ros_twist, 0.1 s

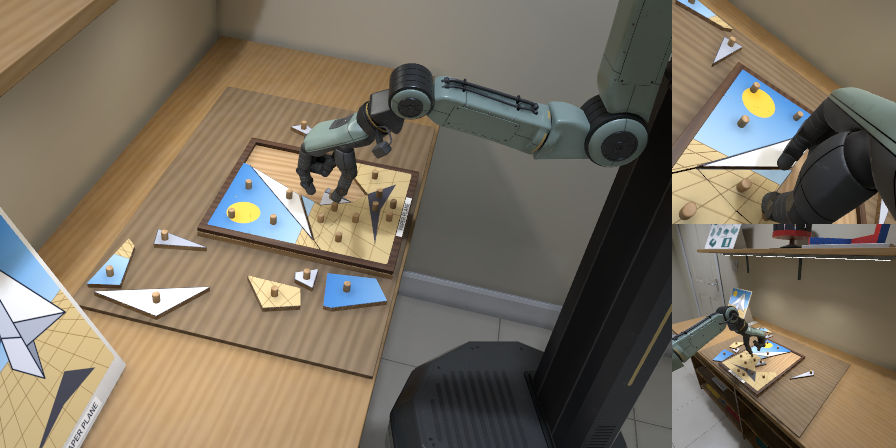R 505 -61 85, 0 -1 -100, 91 -41 1, 16, tips 19 32 149, 20 81 150, 8 54 86, -13 49 79. Base. Camera 625 994 895, -11 -76 -64, -99 7 8

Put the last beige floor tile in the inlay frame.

twist: {linear: {x: 0.112, y: 0.255, z: -0.001}, angular: {x: 0.01, y: -0.02, z: 0.35}}
gripper: {position: 0.016}
thumb: {thumb_x: 0.000, thumb_y: 0.000, thumb_z: 0.000}
index: {index_x: 0.000, index_y: 0.000, index_z: 0.000}
middle: {middle_x: 0.003, middle_y: -0.002, middle_z: 0.011}
ring: {ring_x: 0.000, ring_y: 0.000, ring_z: 0.000}
cmd_vel: {linear: {x: 0.000, y: 0.000}, angular: {z: 0.00}}
